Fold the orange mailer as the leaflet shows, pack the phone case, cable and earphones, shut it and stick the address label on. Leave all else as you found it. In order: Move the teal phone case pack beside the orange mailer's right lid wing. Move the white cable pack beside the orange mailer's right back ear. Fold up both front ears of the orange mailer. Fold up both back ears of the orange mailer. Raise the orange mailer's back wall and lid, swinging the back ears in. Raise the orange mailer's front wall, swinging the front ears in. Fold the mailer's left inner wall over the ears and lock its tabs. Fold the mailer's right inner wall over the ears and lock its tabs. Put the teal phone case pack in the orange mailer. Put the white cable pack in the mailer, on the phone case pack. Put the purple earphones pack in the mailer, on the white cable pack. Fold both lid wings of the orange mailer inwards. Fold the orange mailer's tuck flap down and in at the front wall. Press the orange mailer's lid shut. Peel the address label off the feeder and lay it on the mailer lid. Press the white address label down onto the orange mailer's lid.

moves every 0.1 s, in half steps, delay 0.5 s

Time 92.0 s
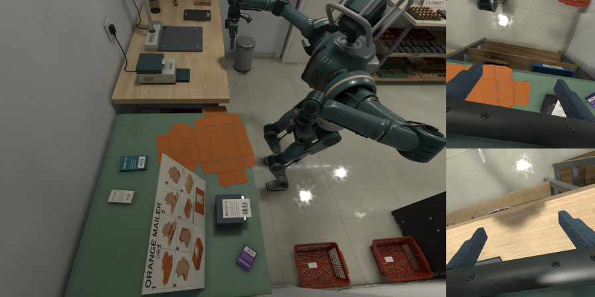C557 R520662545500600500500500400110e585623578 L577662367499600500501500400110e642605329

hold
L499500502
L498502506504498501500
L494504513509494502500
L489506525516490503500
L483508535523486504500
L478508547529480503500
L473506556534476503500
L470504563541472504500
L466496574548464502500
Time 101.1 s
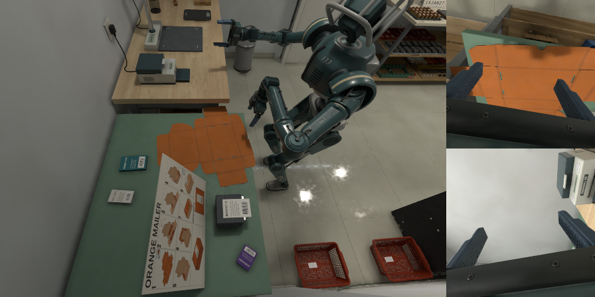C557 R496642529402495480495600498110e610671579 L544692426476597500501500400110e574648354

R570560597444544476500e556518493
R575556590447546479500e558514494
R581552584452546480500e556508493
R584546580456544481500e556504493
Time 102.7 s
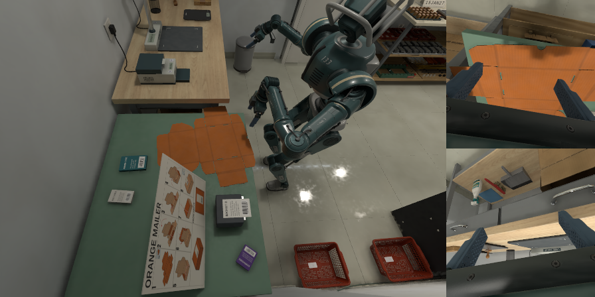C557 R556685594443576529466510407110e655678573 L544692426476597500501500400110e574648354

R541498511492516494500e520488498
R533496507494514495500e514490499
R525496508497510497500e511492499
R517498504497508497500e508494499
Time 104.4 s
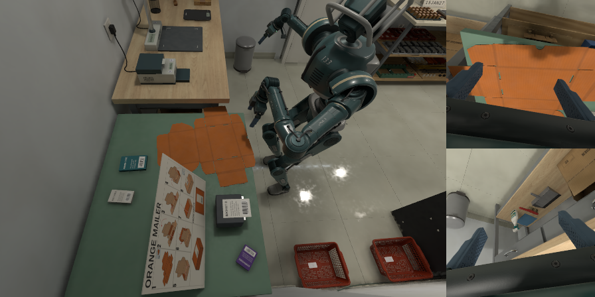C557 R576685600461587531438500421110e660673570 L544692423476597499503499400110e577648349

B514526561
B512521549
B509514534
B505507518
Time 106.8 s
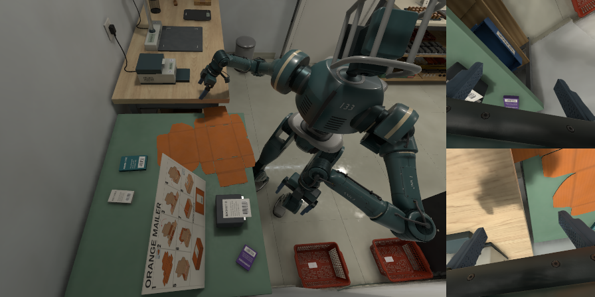C557 R474685458450587493513500401110e553673497 L578692311484597482573500432110e652648282

B524507552
B517505538
B509502521
hold
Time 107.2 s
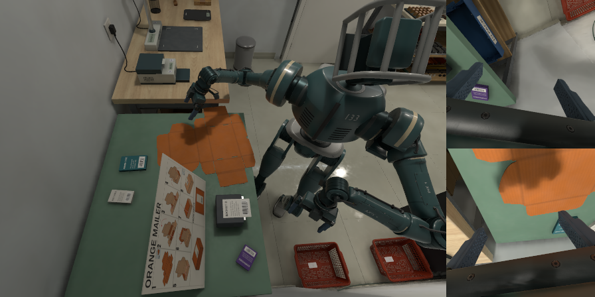C557 R461685415453587484531500405110e530673468 L591692291487597479585500448110e670648277

hold
hold
hold
hold
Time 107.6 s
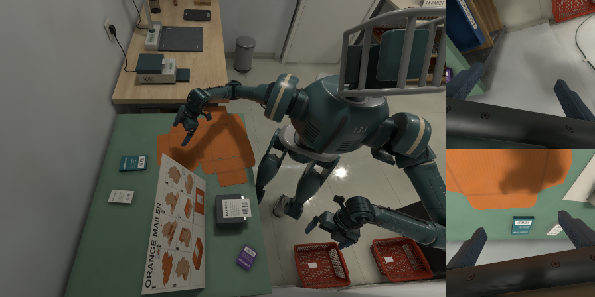C557 R457685383455587478544500410110e520673449 L603692279490597478592500460110e682648277

hold
hold
R458518488500508503490
R416536478498516506500
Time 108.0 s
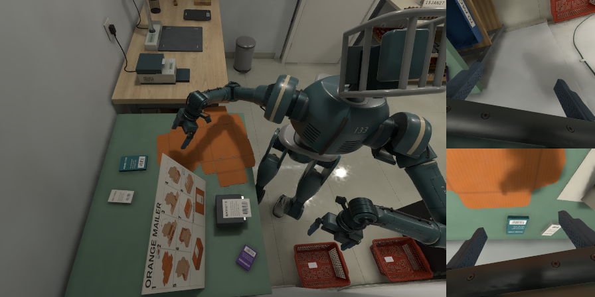C557 R457685383455587478545500410110e520673450 L603692279491597478592500460110e682648277

R397546473496520507500
R397544473498520509500
R397542473498520509500
R396544471498520509500
R396546471498520509500
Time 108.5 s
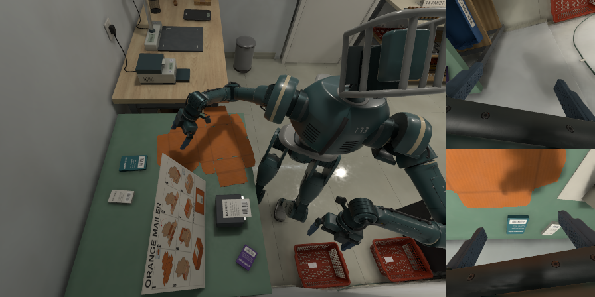C557 R452687382453586479541500409106e516672447 L604692279490597478592500460110e682648277

R398544471498520509500e445474445
R400542473498520509500
R404540476498520509500
R436524485498512506500
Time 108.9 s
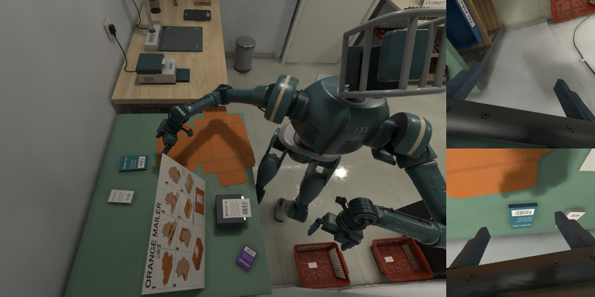C557 R430697376447583485528501404100e505670438 L603692279491597478592500460110e682648277

R474508494
R497500500499500502500
hold
R501504498500500500496
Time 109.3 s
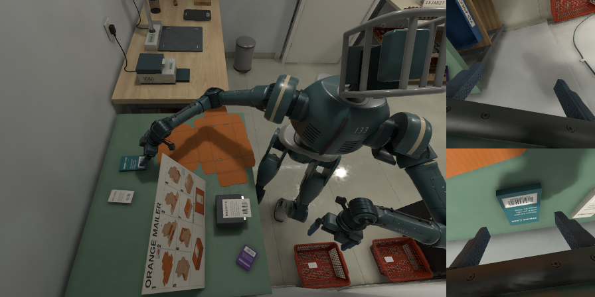C557 R409706370440580493513501401100e494665425 L603692279491597478592500460110e682648277

R503526500
R503552503500500500496
R502558501
R500548500500500500496
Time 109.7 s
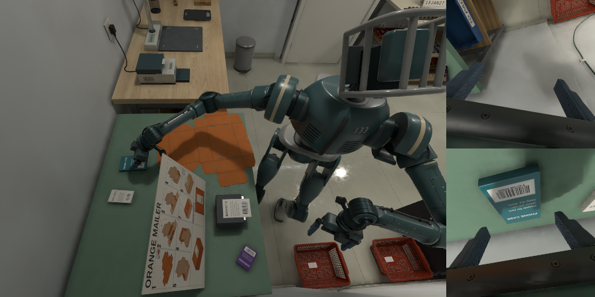C557 R403708369439579494510500400100e493665422 L603692279491597478592500460110e682648277

R500526500
R502510501500500500496
hold
R500500500500500500496
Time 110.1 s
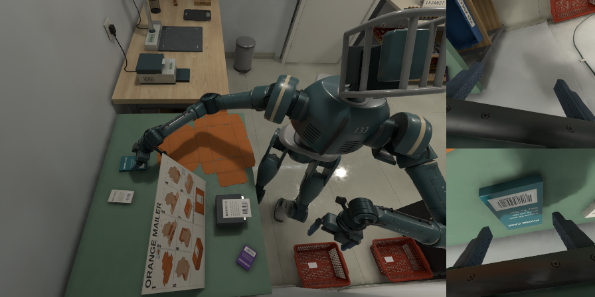C557 R404715369439579494510500400093e494669421 L603692279491597478592500460110e682648277

hold
R500500500500500500496
hold
R502494501
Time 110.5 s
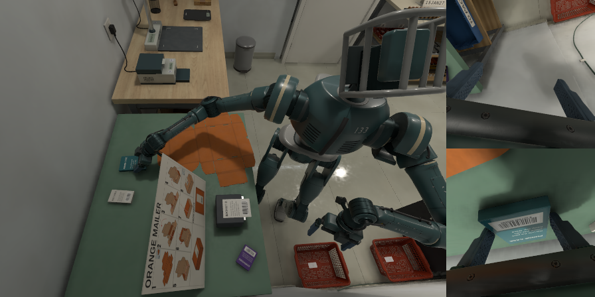C557 R404720369439579494510500400085e495670420 L603692279491597478592500460110e682648277

R504460514500500500496
R508424531
R519436564
R530474597500502500500
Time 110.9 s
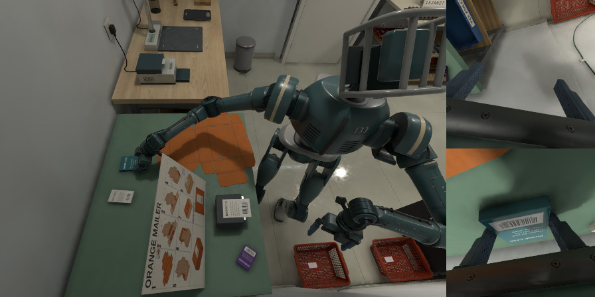C557 R404720369439579494510500400079e495670420 L603692279491597478592500460110e682648277

R534498618
R534498621
R535498622500504500500
R535500622e570510560
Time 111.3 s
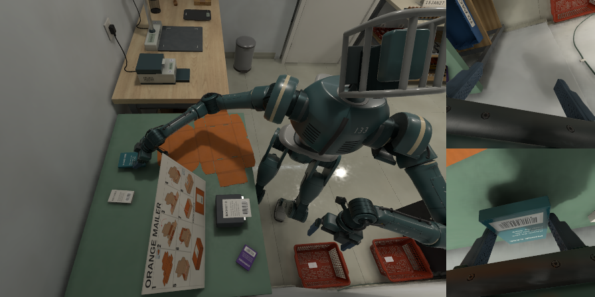C557 R405710373439579494510500400079e496665429 L603692279491597478592500460110e682648277

R535502619e568504556
R535502616502502501500e566502546
R530518607e561506533
R524536589500502500500e549506523
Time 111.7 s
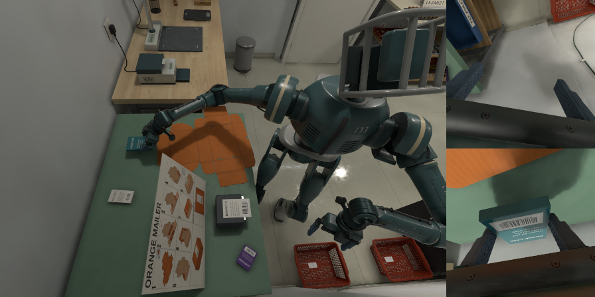C557 R412709397439579494509500400079e510670444 L603692279491597478592500460110e682648277

R514532554
R507512519500502500500
hold
hold
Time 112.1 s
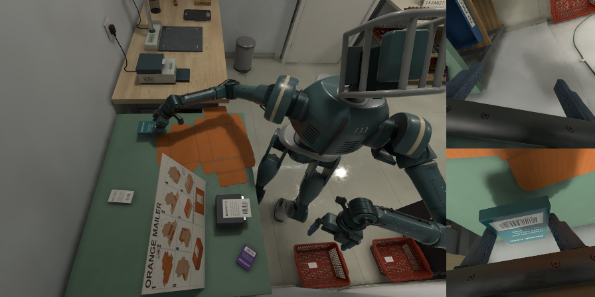C557 R420709422438579496507500400079e524670454 L603692279491597478592500460110e682648277

R498512499
R498524499
R500530500
R500526500500500500515
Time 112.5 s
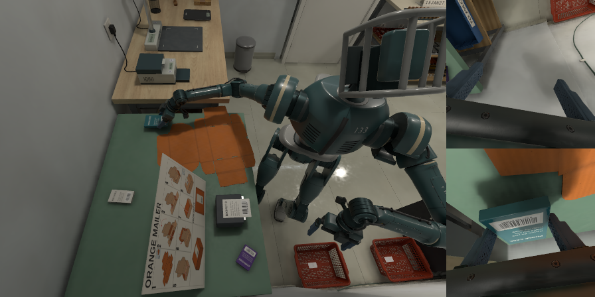C557 R422714432438579496506500400079e528671456 L603692279491597478592500460110e682648277

R500516500
hold
hold
R500492497500500500516
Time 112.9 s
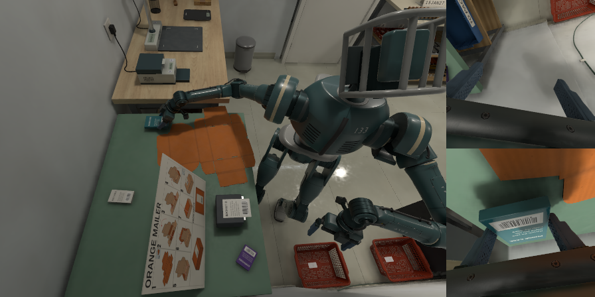C557 R422717432438579496506500400079e528672455 L603692279491597478592500460110e682648277

R496456486500498500500
R489424470500494503500
R478438434499486504500
R468476402498480506500
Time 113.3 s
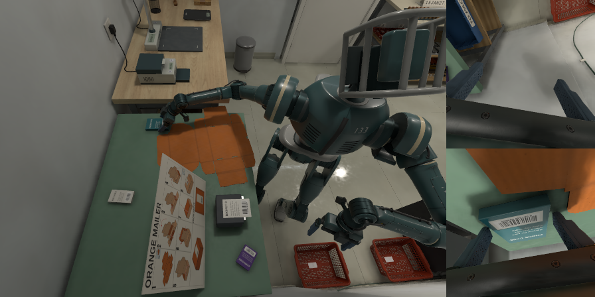C557 R422720432438579496506500400094e528673454 L603692279491597478592500460110e682648277

R461498385498476506500e445494469
R461502385499476507500e443492465
R461500385499476507500e443492462
R461500385496476507500e443492456
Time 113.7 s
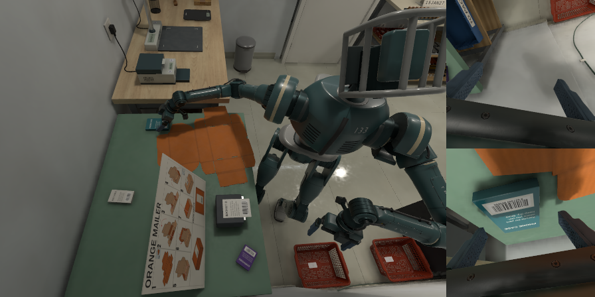C557 R421710427438578494509500400110e525670454 L603692279491597478592500460110e682648277

R461500385496476507500
R462502384496476507500
R464502382498476506500
R465500384498478506500
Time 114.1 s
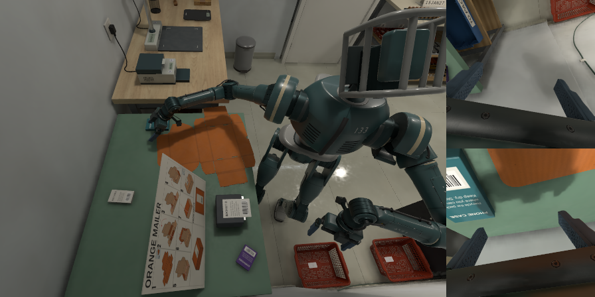C557 R413709404436575483525500403110e513669447 L603692279491597478592500460110e682648277

R472500384498482506500
R481502384497486503500
R489504380
R496504378
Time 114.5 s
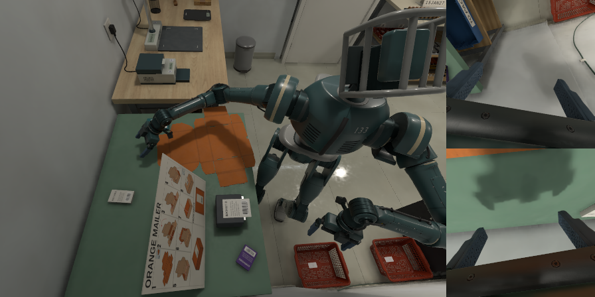C557 R404709379436571470542500409110e501666435 L603692279491597478592500460110e682648277

R503504376
R505502383
R504500424
R501498472499500502500
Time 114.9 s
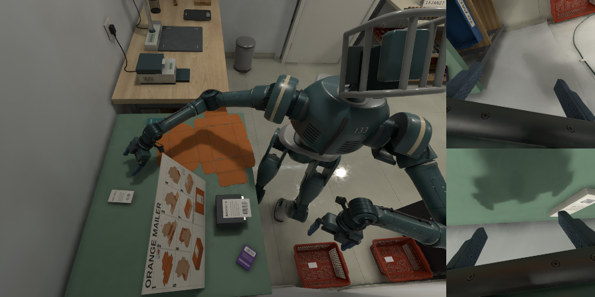C557 R399709355438569462552500415110e492666419 L603692279491597478592500460110e682648277

hold
R502502501
R500504497
R490522484500498500500
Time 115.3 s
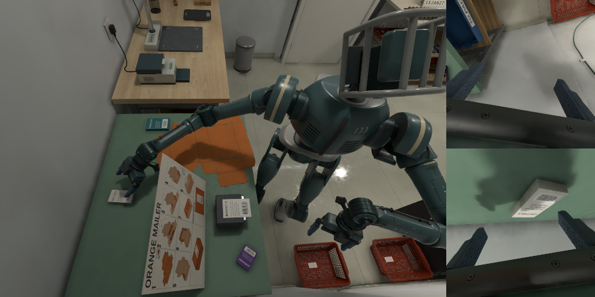C557 R399710330438569462553500415110e490670399 L603692279491597478592500460110e682648277

R482540472
R488548477
R497542492
R502524513
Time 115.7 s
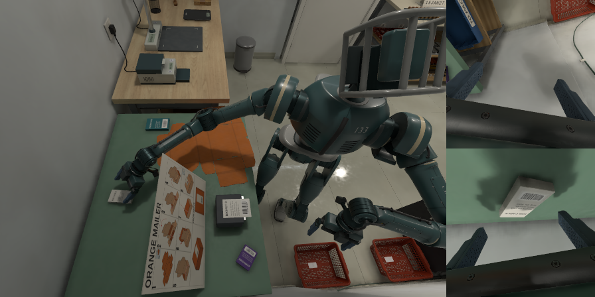C557 R399710329438568462552500415110e491670399 L603692279491597478592500460110e682648277

R505508522500500500496
R505500528
R507500529
R507502529500500500496
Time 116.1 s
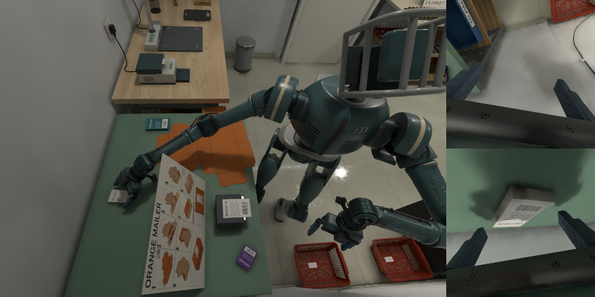C557 R397718324438568461553500415110e491671390 L603692279491597478592500460110e682648277

R506502526
R504500517500500500496
R502500507
R499500502500500500496
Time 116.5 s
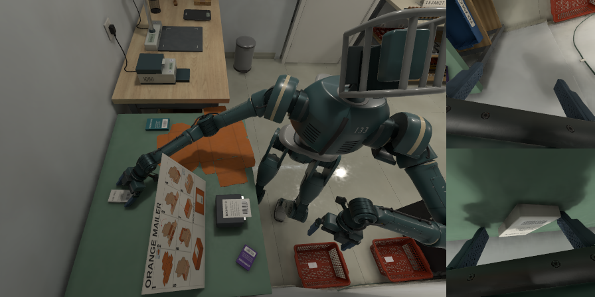C557 R398719329438568461553500415106e492672396 L603692279491597478592500460110e682648277

hold
R500500500500500500496
hold
R500500500500500500496
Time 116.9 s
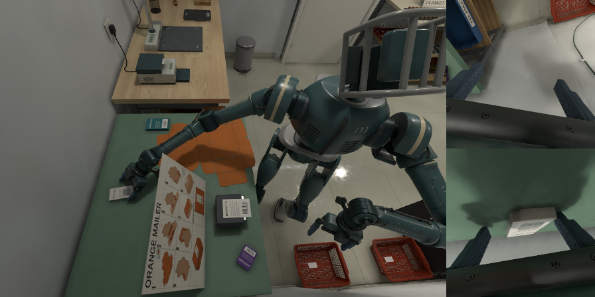C557 R399720333438568461553500415098e492673401 L603692279491597478592500460110e682648277

hold
R500500500500500500496
hold
R500500500502500501496
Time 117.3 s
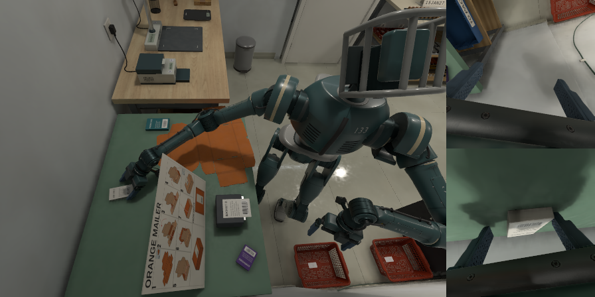C557 R399720333438568461553500415090e492673401 L603692279491597478592500460110e682648277

hold
R500500500500500500496
hold
R500500500500500500496
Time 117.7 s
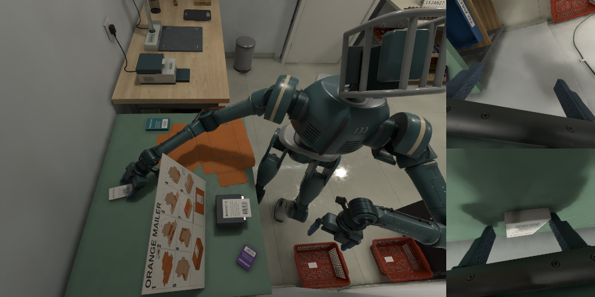C557 R399720333438568461553500415082e492673401 L603692279491597478592500460110e682648277

R498500499500512500500
R498500496500534500496
R498498493500540500500
R498496496500524500496
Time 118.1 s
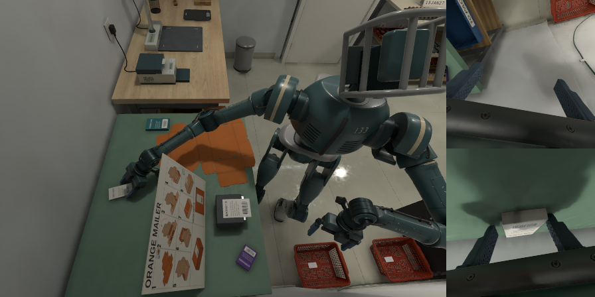C557 R399720333438568461553500415074e492673401 L603692279491597478592500460110e682648277

hold
R500502503500500500496
hold
R501500498500500500496
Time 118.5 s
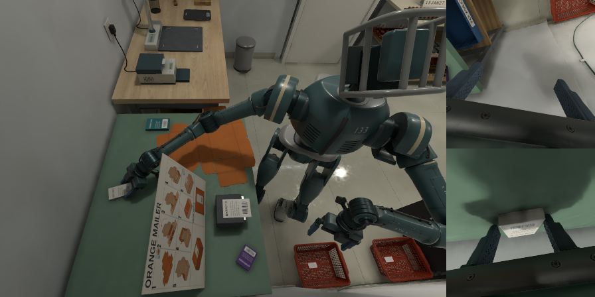C557 R399720333433568471540500408066e494675396 L603692279491597478592500460110e682648277

hold
R500500500500500500496
R500500500
R500500500500500500496
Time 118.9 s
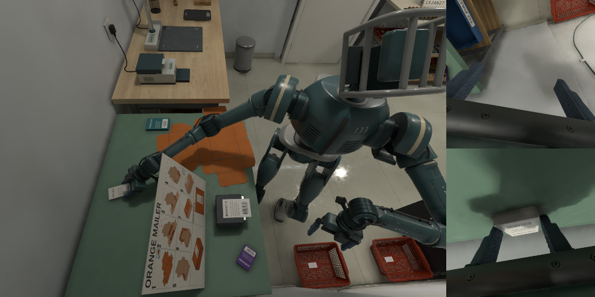C557 R399719333431568475534500406058e494675395 L603692279491597478592500460110e682648277

R500478516
R502440544
R508430577
R519458601e513488608
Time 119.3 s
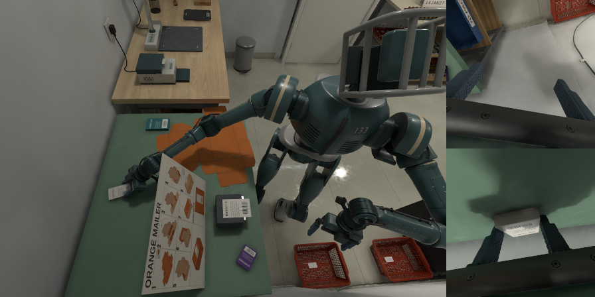C557 R399719333431568475534500406055e494675395 L603692279491597478592500460110e682648277

R528486616500502500500e532500611
R531496624e541500609
R531494627500504500500
R534496626500504500500
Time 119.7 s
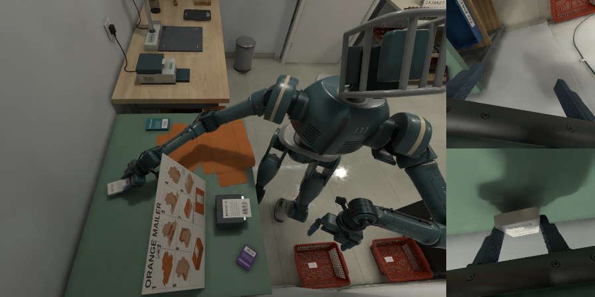C557 R399710342431568475534500406054e493672406 L603692279491597478592500460110e682648277

R541498627502506501500
R548498625502508501500
R557498622500510500500
R566498617500512500500
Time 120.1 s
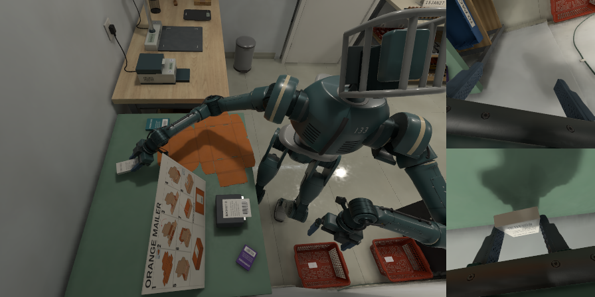C557 R406708366431568476533499406054e500672429 L603692279491597478592500460110e682648277

R573500612500512500500e598504560
R578500609500514500500e601498554
R580500607500514500500e608510537
R581500606500514500500e614520518
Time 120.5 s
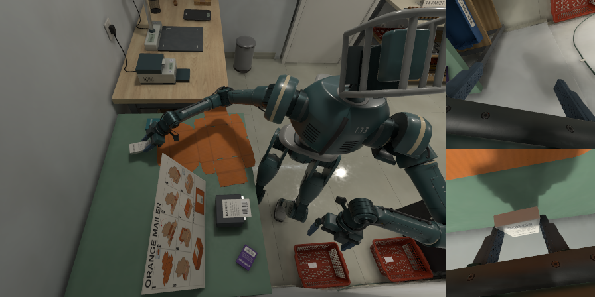C557 R415708392430568479528500404054e517674445 L603692279491597478592500460110e682648277

R581500606500514500500e615528501
R579500604502514501500e610524491
R574510598500514500500e599522482
R565532584501512498500e585512483
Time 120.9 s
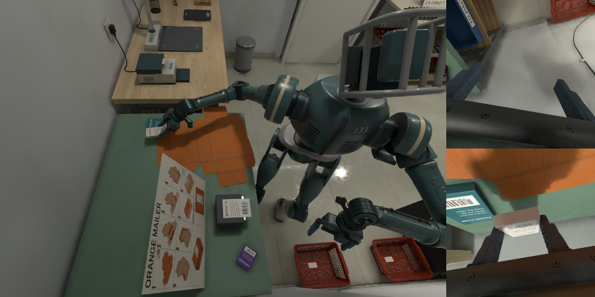C557 R431707415428568486519499402054e538675456 L603692279491597478592500460110e682648277

R546540560501508498500
R522526529
R506508508
hold
